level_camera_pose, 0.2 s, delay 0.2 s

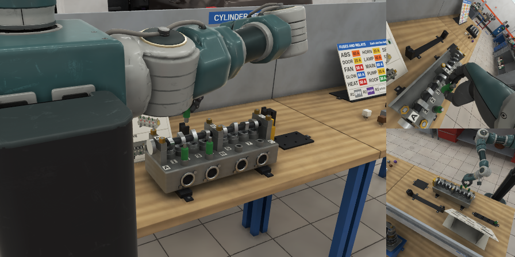R -7 393 1005, -1 100 1, 78 0 62, 13, tips 15 32 124, 24 60 125, 6 60 125, -10 42 56, -22 42 51. Base. Camera 640, 1 42 91, 100 -3 0
R498598501499600501578500562013t500500500i500500500m500500500r500500500l500500500 B500500500

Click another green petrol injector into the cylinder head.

R525599507499600501582500557000t501516495i498493498m499493497l501499500
